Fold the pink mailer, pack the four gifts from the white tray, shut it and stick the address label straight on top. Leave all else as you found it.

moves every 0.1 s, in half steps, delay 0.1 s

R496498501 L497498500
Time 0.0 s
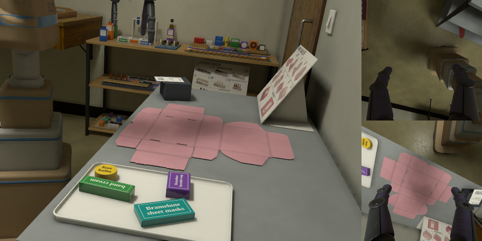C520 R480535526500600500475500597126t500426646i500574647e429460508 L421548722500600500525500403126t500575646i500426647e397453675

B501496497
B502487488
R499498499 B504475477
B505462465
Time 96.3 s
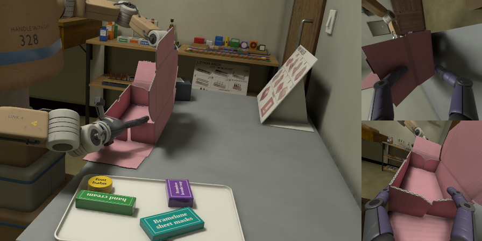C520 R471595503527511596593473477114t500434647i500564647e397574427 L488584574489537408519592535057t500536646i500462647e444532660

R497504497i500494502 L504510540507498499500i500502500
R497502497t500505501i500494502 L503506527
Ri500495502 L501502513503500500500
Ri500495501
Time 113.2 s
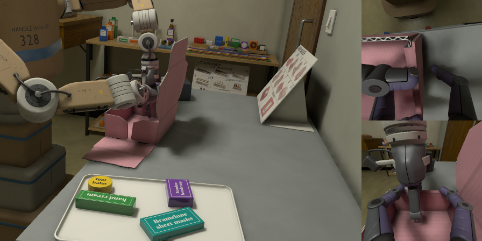C520 R487587553522524595597500477076t500454646i500547647e423572460 L486604557512599490522507597039t500528646i500472647e462508608

R497472500
Rt500499500i500500499
hold
hold
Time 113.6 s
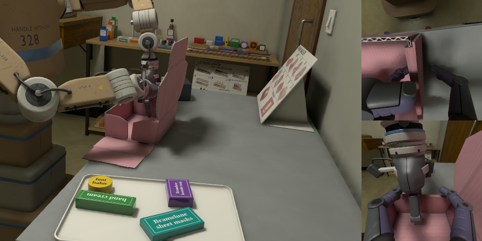C520 R487584553522524594597500477076t500454646i500546646e424571460 L486604557512599490522507597039t500528646i500472647e462508608

hold
hold
hold
L497500500
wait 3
R489474453t500510500i500489501 Lt500512500i500488500
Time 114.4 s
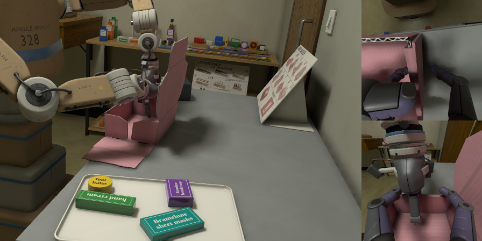C520 R487584553522524594597500477076t500454646i500546646e424571460 L486604557512599490522507597039t500528646i500472647e462508608

R480456407t500507499i500487500 L497492500t500519500i500482500
R469460379t500502499i500496500e473490406 L499466499
R459478380t500501500i500498500 L499434499
R454488376t500516498i500480496 L497398500
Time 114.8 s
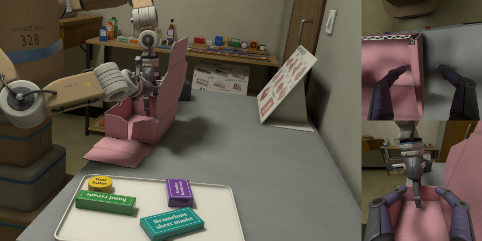C520 R482578532523524594597500477062t500459646i500538646e417570443 L487598556512599490522507597074t500546646i500455647e461504609

R453492375t500504500i500497500 L497382500497494503500
R454492379t500511498i500484497 L499414501484470512500
R452494378t500495501i500508502 L503454503468444524500e499508558
R448502385500500497500t500496501i500507501 L506488503459428535500e506536571
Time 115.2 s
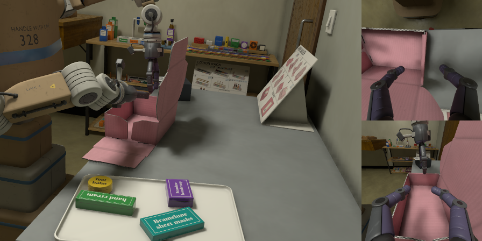C520 R472577507523524594597499477039t500470645i500526645e405569426 L486581556507598481501519598076t500547646i500454647e458498617

R439514393500506494500 L507494505457424539500
R422538422499514487500 L503496503461428544500
R404562447499522482500 L503498503463428548500
R395574463498528477500 L504498502464430555500
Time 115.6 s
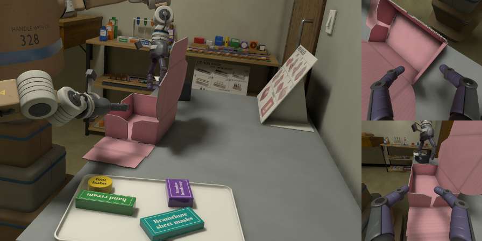C520 R458584490534523591594492467054t500464646i500535646e379570416 L488580555495589455444535575076t500547646i500454647e459509632

R396576470497530476500 L506498503467434558500
R399578473497530476500 L504498502468438562500
R408584474495532477500 L503502497472442564500
R444598481495532477500 L499516479478458550500
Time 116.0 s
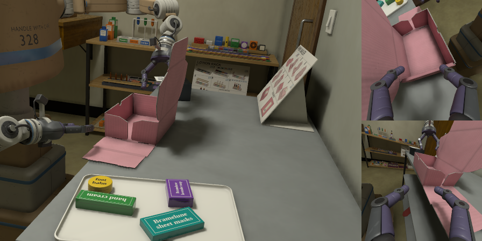C520 R438600483556518581582475449054t500464646i500535646e346568418 L488580555485572432407513535076t500547646i500454647e457522640

R483608491494530479500 L492532456487472533500
R504576499496520487500 L486548434494486517500
R501530501 L482554424e516538453
R499502501 L479556421501500499500e516532441
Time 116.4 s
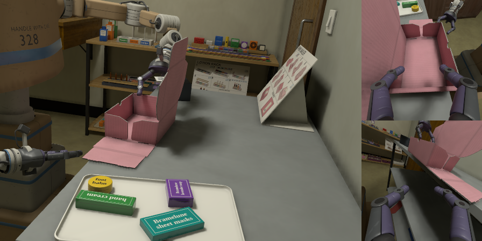C520 R437616482569513571571466438054t500464646i500535646e340575428 L486589542483565426402499522076t500547646i500454647e459532634

L478558420e515532434
L480556420503500497500
L482554427
L485544448
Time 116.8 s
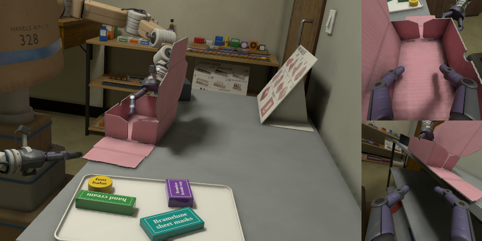C520 R437616482569514571571466438054t500464646i500535646e340575428 L482601526483567428403499523076t500547646i500454647e462538620

L491530473
L495522488
L496520490
L496516496
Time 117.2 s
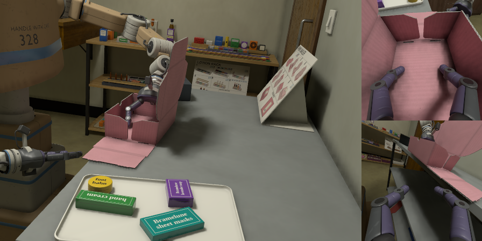C520 R437616482569514571571466438054t500464646i500535646e340575428 L482605521484566427403501522076t500547646i500455646e461542616

hold
Lt500499501
hold
Lt500498501i500498501
hold
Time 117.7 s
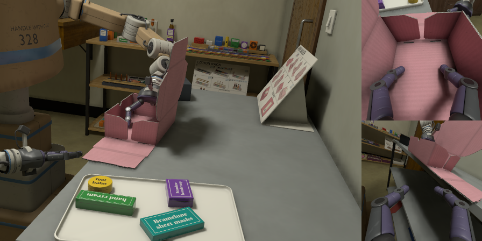C520 R437616482569514572571466438054t500464646i500535646e340575428 L482605521483566427403500523076t500548646i500455646e461542616

R517498495499502496500
R550502484498502489500
R557490480491498484500 Lt500497501i500498501
R535464484482494481500 Li500497501
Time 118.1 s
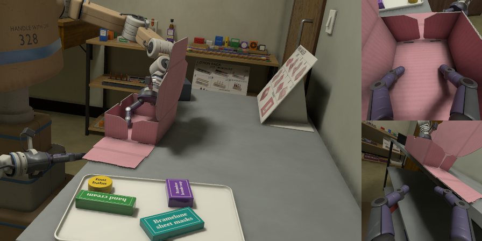C520 R445615479569511571569460439054t500464646i500535646e346578427 L482605521483566427403500523076t500548646i500455646e461542616

R510446490468486475500
R503444492452476466500
R513442488441464457500 Lt500497500
R529438484434452449500i500501500 Lt500497500i500497501
